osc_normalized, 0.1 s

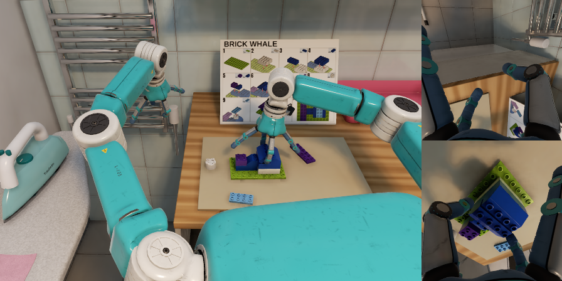R 498 -20 74, 0 12 -99, -99 12 1, 71, tips 0 -42 123, 94 0 111, 0 43 123, -93 0 111. L 682 280 139, 36 0 -93, 77 56 30, 46, tips 0 30 123, 96 0 108, 0 -30 123, -96 0 109. Base. Camera -261 229 667, 81 -10 -58, -13 -99 -1

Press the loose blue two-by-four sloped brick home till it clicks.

[0.001, 0.005, 0.035, 0.000, 0.000, 0.000, -0.01, 0.000, 0.019, 0.000, 0.000, 0.000, 0.000, 0.000, -0.019, 0.000, -0.006, 0.000, -0.002, 0.000, 0.000, 0.000, 0.000, 0.000, 0.000, 0.27, 0.000, 0.000, 0.000, 0.000, 0.000, 0.000, 0.000, 0.000, 0.000, 0.000, 0.000, 0.000, 0.000, 0.000, 0.000]
